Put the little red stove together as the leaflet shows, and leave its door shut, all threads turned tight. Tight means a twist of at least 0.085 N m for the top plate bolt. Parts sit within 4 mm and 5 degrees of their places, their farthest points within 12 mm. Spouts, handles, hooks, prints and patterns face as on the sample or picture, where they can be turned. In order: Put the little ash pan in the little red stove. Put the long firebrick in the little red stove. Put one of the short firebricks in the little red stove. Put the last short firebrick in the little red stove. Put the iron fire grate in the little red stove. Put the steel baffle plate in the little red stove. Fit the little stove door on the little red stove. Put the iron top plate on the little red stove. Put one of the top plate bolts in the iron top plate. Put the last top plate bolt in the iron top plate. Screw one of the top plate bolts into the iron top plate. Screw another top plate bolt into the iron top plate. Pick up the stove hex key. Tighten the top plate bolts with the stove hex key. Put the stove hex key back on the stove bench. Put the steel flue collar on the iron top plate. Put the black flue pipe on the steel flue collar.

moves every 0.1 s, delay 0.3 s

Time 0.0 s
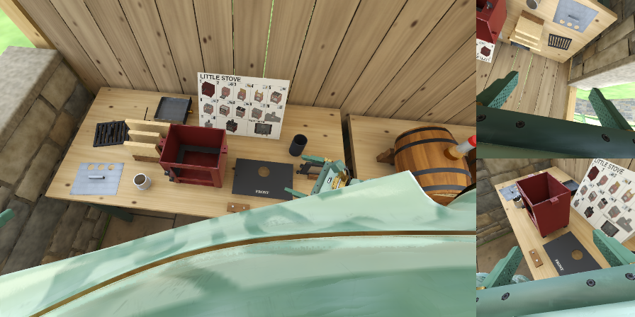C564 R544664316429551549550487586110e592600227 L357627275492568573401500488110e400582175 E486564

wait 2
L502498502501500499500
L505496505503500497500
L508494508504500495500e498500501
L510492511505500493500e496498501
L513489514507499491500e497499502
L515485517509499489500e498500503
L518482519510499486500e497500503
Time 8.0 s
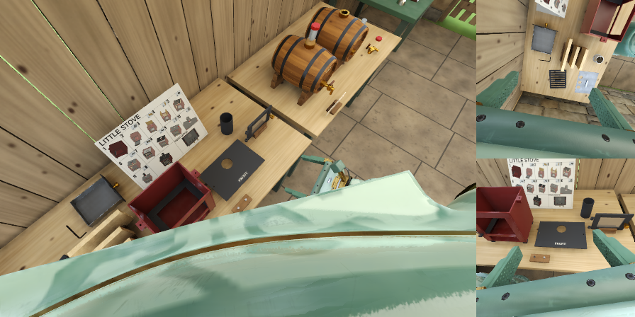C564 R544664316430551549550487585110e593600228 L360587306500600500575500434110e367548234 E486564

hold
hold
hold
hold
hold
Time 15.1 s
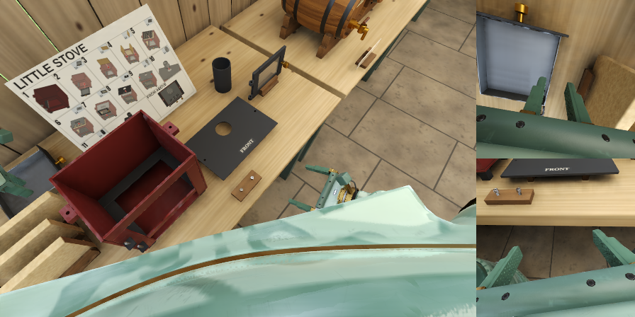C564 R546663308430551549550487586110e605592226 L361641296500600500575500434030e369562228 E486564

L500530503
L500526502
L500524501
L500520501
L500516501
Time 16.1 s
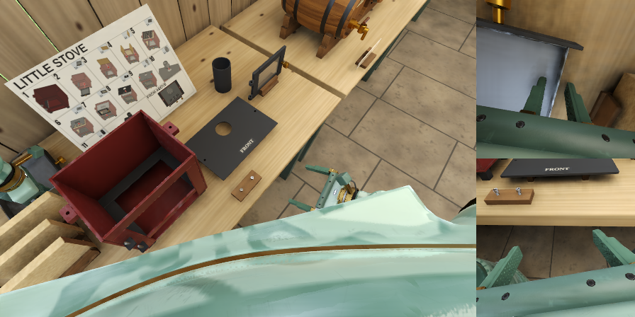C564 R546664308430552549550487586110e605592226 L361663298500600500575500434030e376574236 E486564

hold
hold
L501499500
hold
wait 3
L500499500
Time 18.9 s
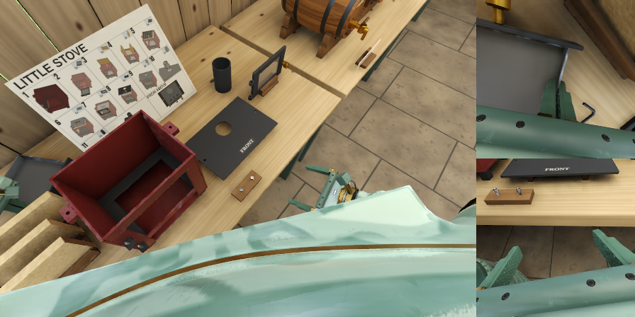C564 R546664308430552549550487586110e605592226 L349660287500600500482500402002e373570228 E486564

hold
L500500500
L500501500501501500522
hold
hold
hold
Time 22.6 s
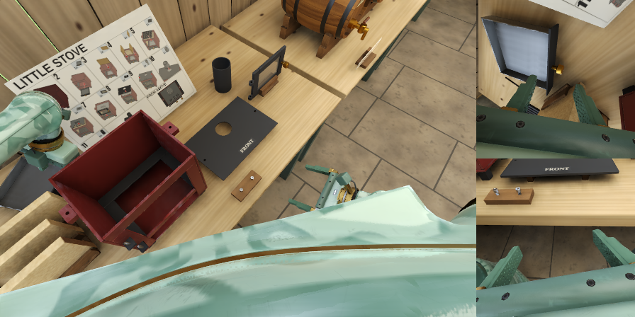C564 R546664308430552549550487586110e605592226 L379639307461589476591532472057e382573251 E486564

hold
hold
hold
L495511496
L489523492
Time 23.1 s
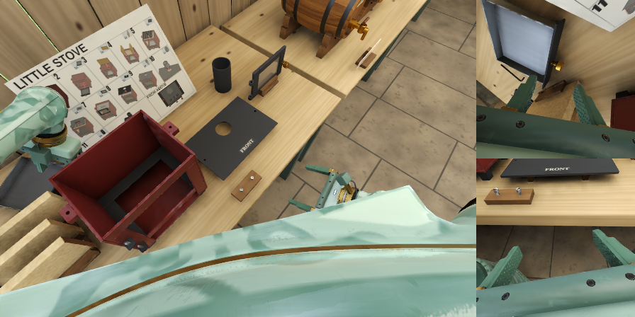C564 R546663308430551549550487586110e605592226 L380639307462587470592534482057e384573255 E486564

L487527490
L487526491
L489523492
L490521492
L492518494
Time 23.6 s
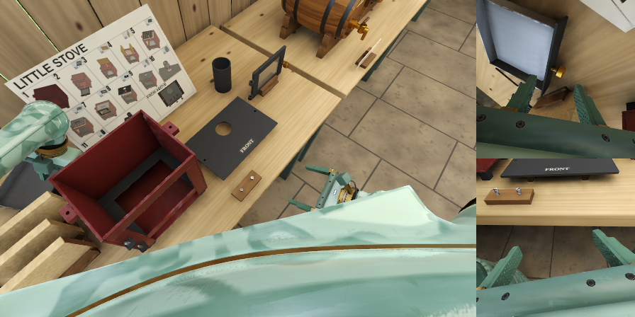C564 R546663308430551549550487586110e605592226 L375648303462587469592534482057e385576253 E486564

L494515495
L496508497501501501500
hold
hold
hold
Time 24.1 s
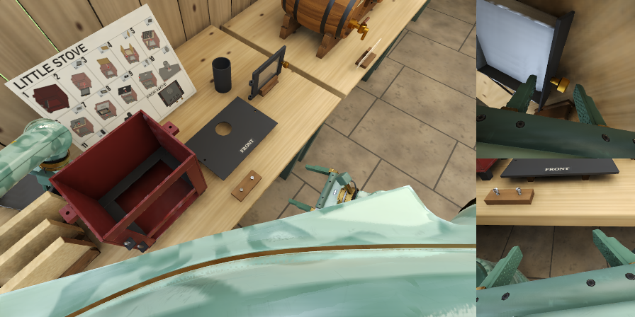C564 R546663308430552549550487586110e605592226 L371658300462587470592534482057e387579251 E486564

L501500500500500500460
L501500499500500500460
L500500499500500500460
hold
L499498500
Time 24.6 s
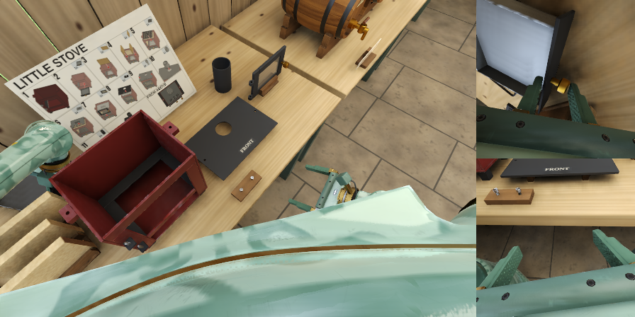C564 R546664308430551549550487586110e605592226 L371658300461587470592534481038e387579251 E486564

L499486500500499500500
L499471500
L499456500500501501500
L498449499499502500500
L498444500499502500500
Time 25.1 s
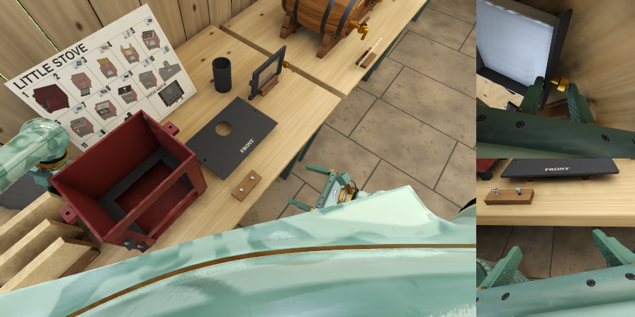C564 R546663307430552549550487586110e605592226 L371654300463588470593533482038e386578250 E486564

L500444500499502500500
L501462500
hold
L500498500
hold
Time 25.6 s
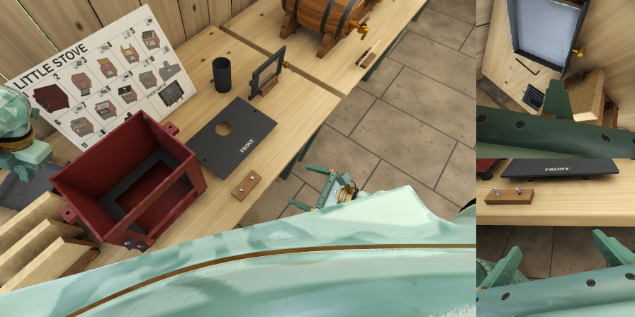C564 R546664308430551549550487586110e605592226 L370627300461588472592534479000e376568246 E486564

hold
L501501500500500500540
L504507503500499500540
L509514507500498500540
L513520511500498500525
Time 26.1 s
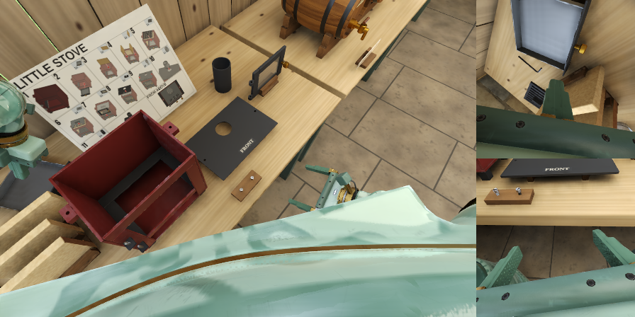C564 R546663308430551549550487586110e605592226 L370626300461587471592534479000e376566246 E486564

L515524512500498500500
L514523511500498500500
L512518509
L507509504
L502502501501500500500
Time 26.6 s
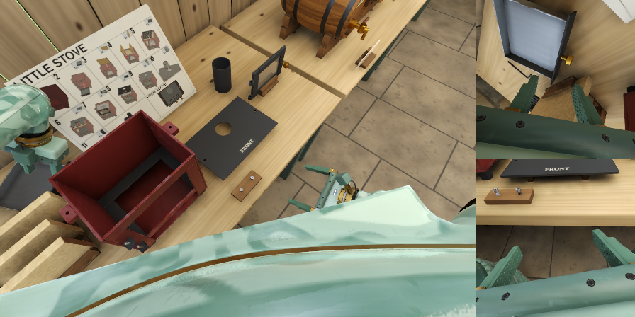C564 R546664308430552549550487586110e605592226 L376636305462587469592533482053e381571251 E486564

L500500500
hold
hold
Le498495502
Le496490503
Le495490504
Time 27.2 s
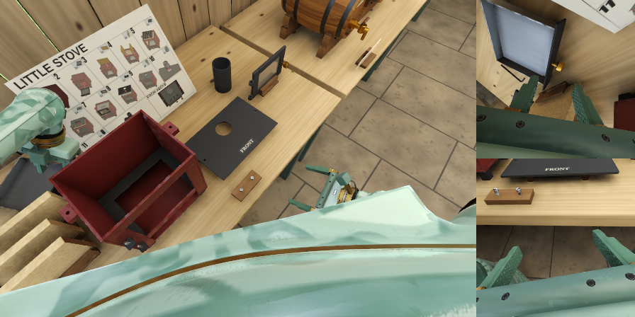C564 R546663308430551549550487586110e605592226 L378639306462587469593534483053e385574254 E486564

hold
hold
hold
L495511495
L490523491
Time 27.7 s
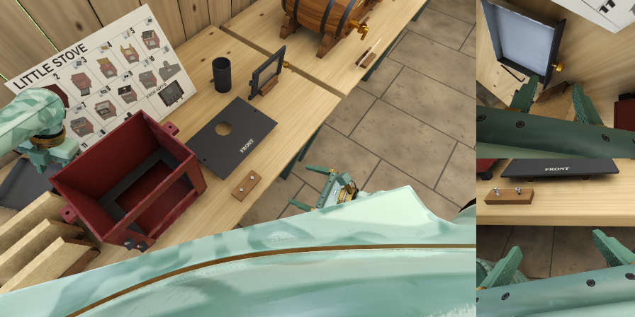C564 R546663308430551549550487586110e605592226 L378639306462587469592534483053e383570256 E486564

L487528490
L488526491500500500500
L490523491
L491520492
L492518493
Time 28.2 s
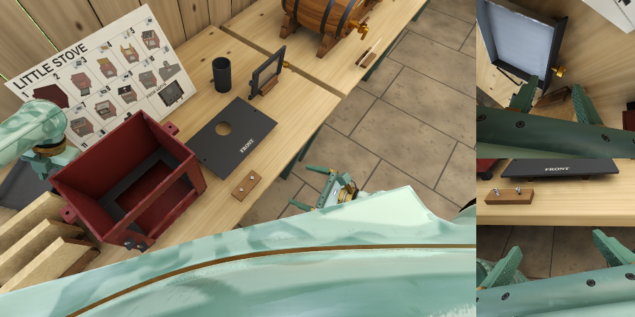C564 R546663308430552549550487586110e605592226 L375647304462587469593534483053e384573254 E486564

L493515495
L496508497
hold
hold
hold
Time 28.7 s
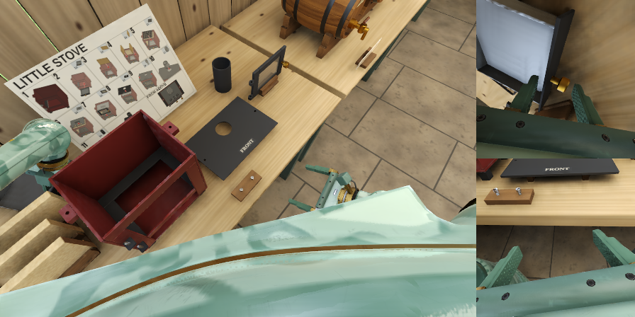C564 R546663308430552549550487586110e605592226 L370658300462587469593534483053e386577252 E486564

L500500500500500500495
hold
L500499500500500500495
hold
L500500500500500500495
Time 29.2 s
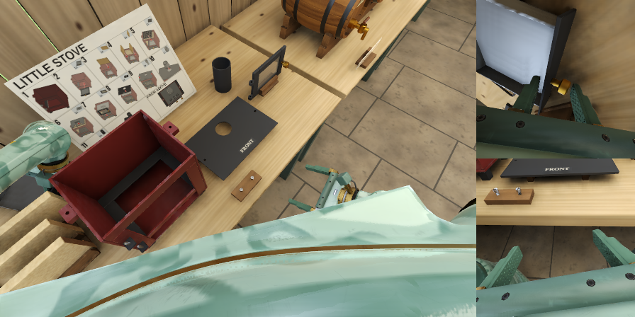C564 R546663308430551549550487586110e605592226 L370659299462587469593534483048e386577252 E486564

hold
L500500499500500500495
hold
L500495499
L500487500
L499480500
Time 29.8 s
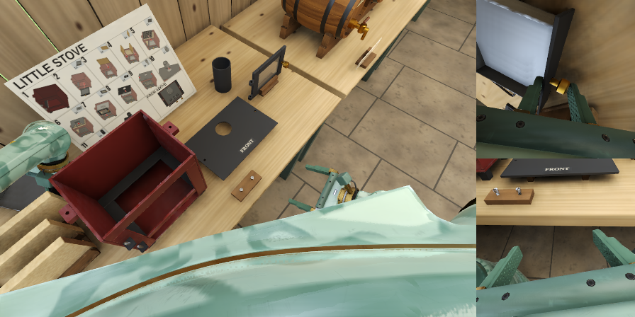C564 R546663308430551549550487586110e605592226 L370659299462587469593534482039e386577252 E486564

L500477501
L501481501
hold
L500497500
hold
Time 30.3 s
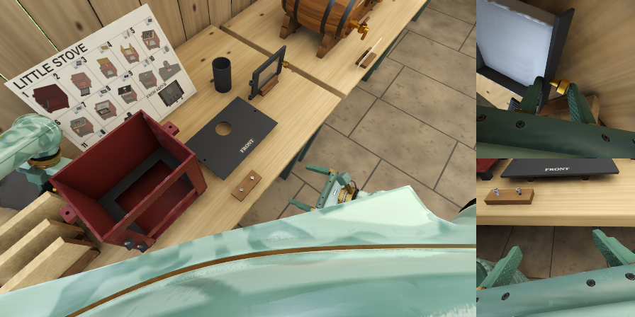C564 R546663308430551549550487586110e605592226 L370651299463588469593533483039e383574250 E486564

L499498500500500501505
L500498500500500502500
hold
L500499500
L499490499
L498473499501501502500
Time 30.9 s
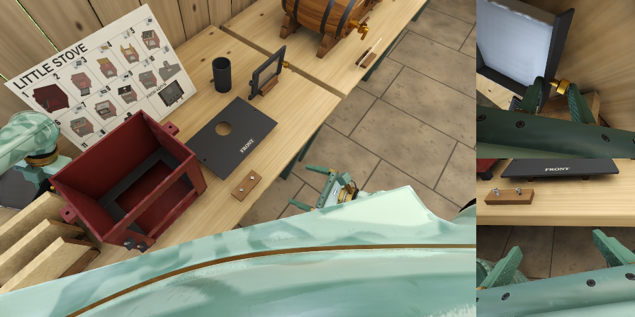C564 R546663308430552549550487586110e605592226 L370650299463588469593533483039e382573250 E486564

L498458500
L499449501500502501500
L500446501500502501500
L502445501500502501500
L506445500500503501500
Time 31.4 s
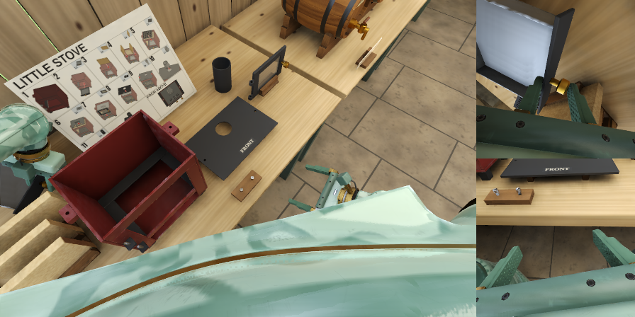C564 R546663308430551549550487586110e605592226 L369640299462587470592534482039e378569248 E486564

L510445501500503502500
L514447501500503502500
L518449502500503501500e494460508
L524452502500504501500e497453512
L530454502500504501500e501450515
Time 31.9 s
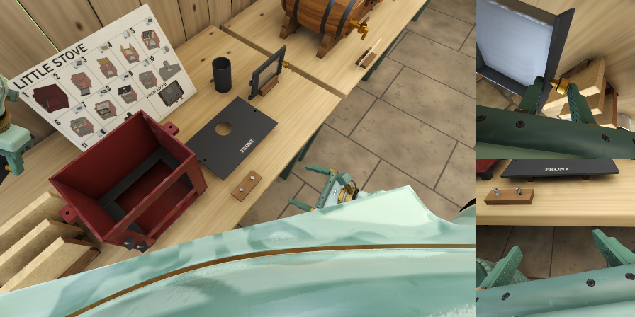C564 R546663308430551549550487586110e605592226 L372612300460587472591535478039e372555246 E486564

L537460502500504501500e507452519
L543466503500504502500e512453522
L547474503500505502500e518456527
L549481504500505502500e522465527
L551488504500504502500
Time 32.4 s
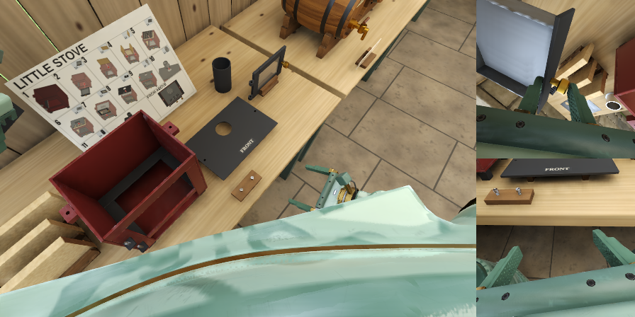C564 R546664308430551549550487586110e605592226 L386588301458587475589535472039e371532253 E486564

L553497504500505501500
L550503504501505501500
L544506503501505501500
L530506502
L514503501501502501500
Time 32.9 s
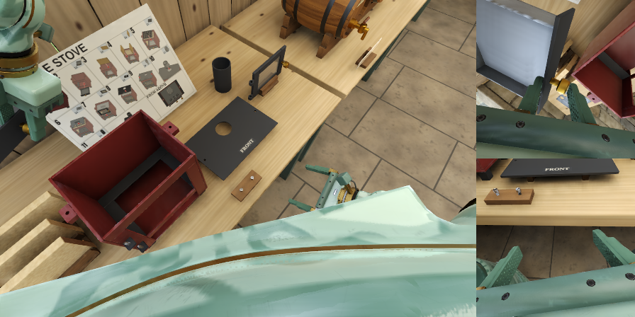C564 R546663307430551549550487586110e605592226 L412580302454586478586537464039e383516268 E486564

hold
hold
hold
L501498500 B497500500
B488500500
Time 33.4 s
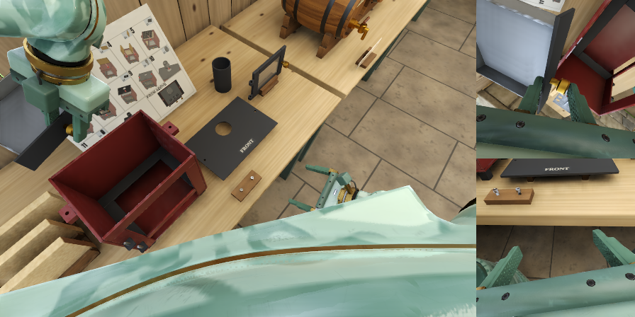C564 R546663307430552549550487586110e605592226 L425583303453586482584537460039e392516276 E486564

B476500500
B463499499
B453499499
B444499499
B439499499
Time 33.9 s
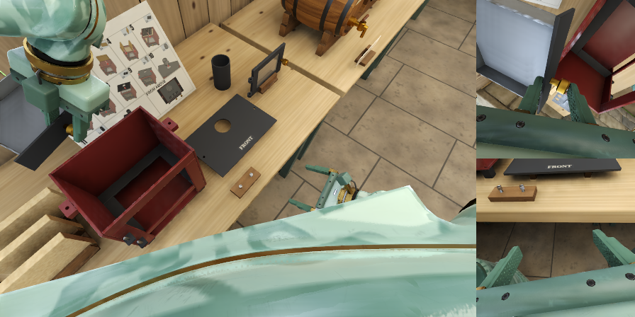C564 R546664307430552549550488586110e605592225 L425583303453586481584537460039e392516275 E486564

B436499499
B436499499
B439499499
B444499500
B452499500
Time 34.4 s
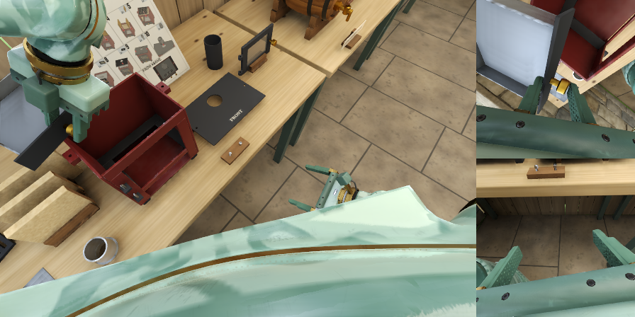C564 R546663307430552549550487586110e605592226 L425583303453586482584537460039e392516276 E486564

B463499499
B475499499
B488500500
hold
hold
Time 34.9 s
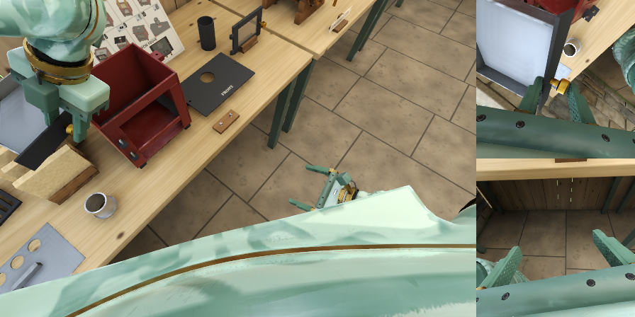C564 R546663308430551549550487586110e605592227 L425583304453586482584537460039e392516277 E486564

hold
hold
L515501490501501501500
L530505482501502501500
L542507479500504502500
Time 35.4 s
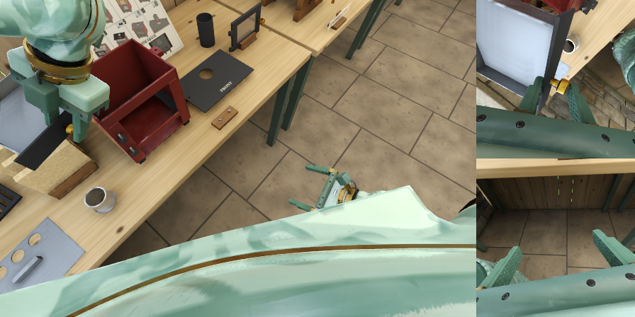C564 R546663307430552549550487586110e605592225 L425583303453586481584537460039e392516276 E486564

L547509478500504502500e534500523
L549511480501504502500
L550514484501504501500
L551518490501505501500
L550523495501505501500e548523520
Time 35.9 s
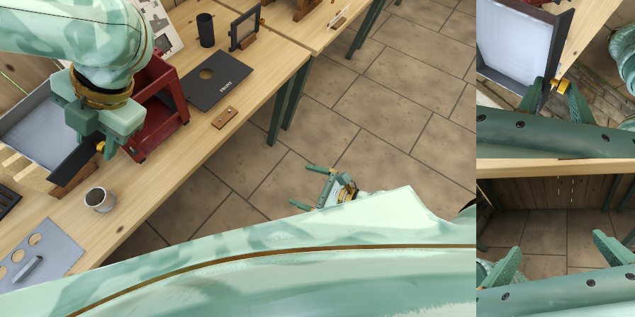C564 R546663307430551549550487586110e605592226 L441586295451586484581538456039e402515284 E486564

L546530500501505501500e546530516
L540535506501505501500
L533540512501505501500
L527545516502505501500
L518547520502504501500e520546498
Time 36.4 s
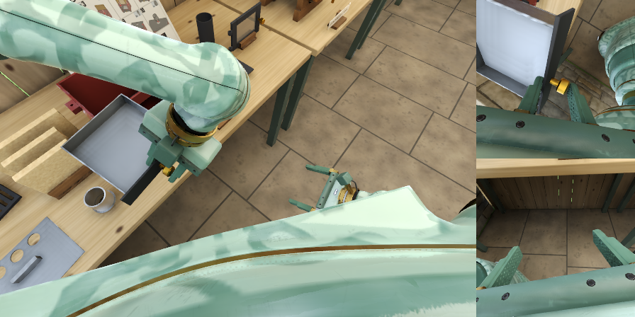C564 R546663307430552549550487586110e605592226 L467597290449585489577539449039e428524295 E486564

L511549522502503501500e514548494
L505551523502503501500e512546491
L502550523502503501500
L499545521501503501500
L497537518502502501500
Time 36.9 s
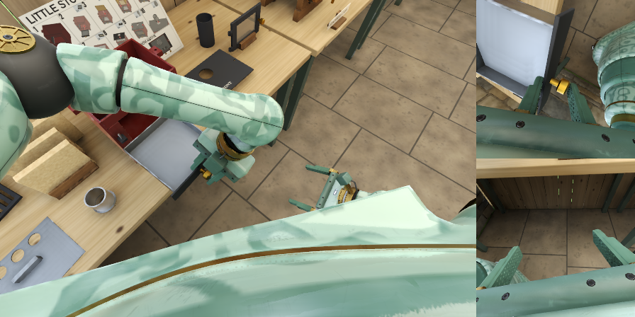C564 R546663307430552549550487586110e605592226 L480622299448585493572540444039e442547295 E486564

L497522511
L498507504
hold
hold
hold
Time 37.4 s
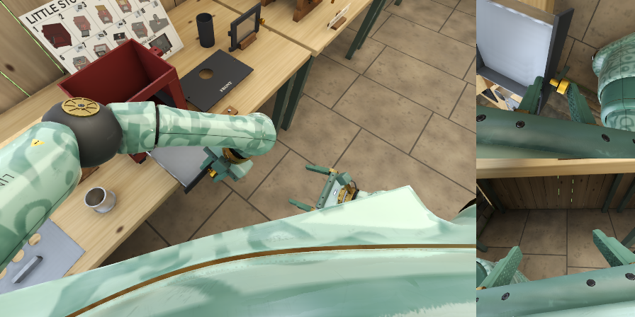C564 R546663307430552549550487586110e605592226 L480643308447585496570540441039e448564290 E486564

hold
L499499500
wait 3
L496505503501501501500
L492511506
L491514508
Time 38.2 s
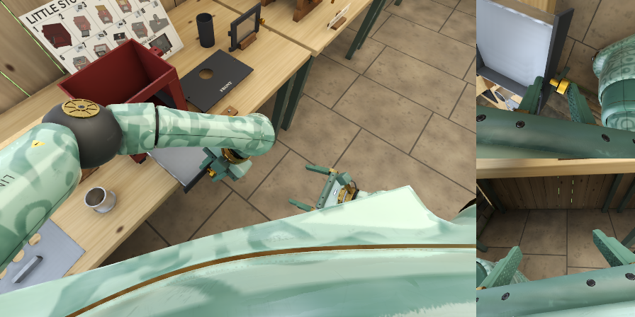C564 R546663307430551549550487586110e605592226 L480644309447585496570541441039e447564290 E486564

L492514507502500502500
L493512506
L493509505
L493508506
L493507506
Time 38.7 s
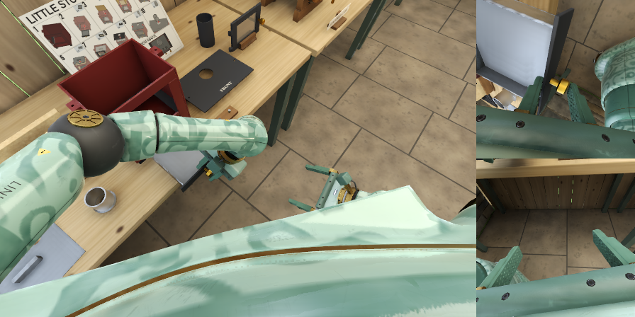C564 R546663307430552549550487586110e605592226 L476650312447585497569541441039e447568288 E486564

L492501507500500499500
L488495511499500498500
L481492516498500498500
L475492521498500498500
L472492524499500499500
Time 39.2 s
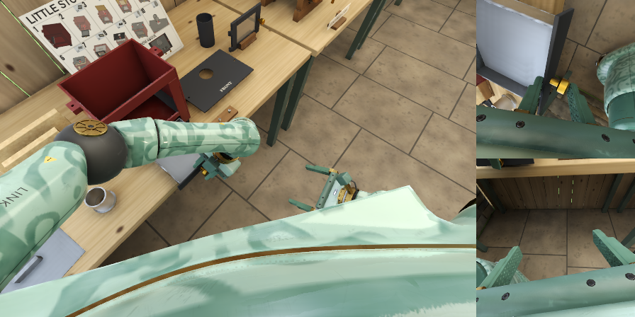C564 R546663307430551549550487586110e605592226 L473654315447585497569541441039e446571286 E486564

L472492524499500499500
L474494522499500499500
L476495520
L479497518
L481498515501500501500
